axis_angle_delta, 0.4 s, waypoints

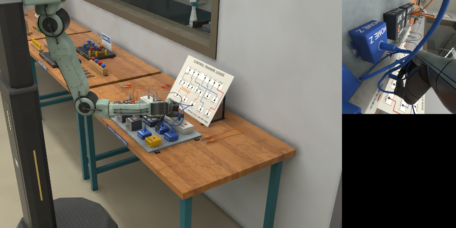R 655 -164 83, 88 -10 -47, 11 99 0, 0, tips 21 46 128, 25 65 132, 8 53 78, -13 49 70. Base. Camera -483 -1840 1078, 48 76 -44, 84 -54 1

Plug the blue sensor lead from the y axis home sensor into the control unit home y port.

position: -0.3 -0.1 -1.4; rotation: 0.05 0.72 0.69 0.6; thumb: 0.5 1.6 -0.9; index: 0.4 -1.8 -1.2; middle: 0.0 0.1 -0.2; ring: 0.0 0.3 -0.3
base: 0.0 0.0 0.0
